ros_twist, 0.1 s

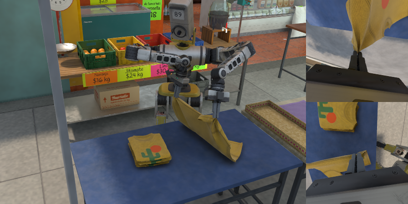R 344 -27 273, 14 -16 -98, -81 -59 -2, 3. L 636 164 323, 56 -3 -83, -21 96 -18, 3. Base. Camera 1924 -64 1091, -87 -6 -48, -7 100 2

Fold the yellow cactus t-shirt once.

right_twist: {linear: {x: 0.000, y: 0.003, z: 0.019}, angular: {x: 0.00, y: 0.00, z: 0.00}}
right_gripper: {position: 0.000}
left_twist: {linear: {x: 0.000, y: 0.001, z: 0.016}, angular: {x: 0.00, y: 0.00, z: 0.00}}
left_gripper: {position: 0.003}
cmd_vel: {linear: {x: 0.000, y: 0.000}, angular: {z: 0.00}}
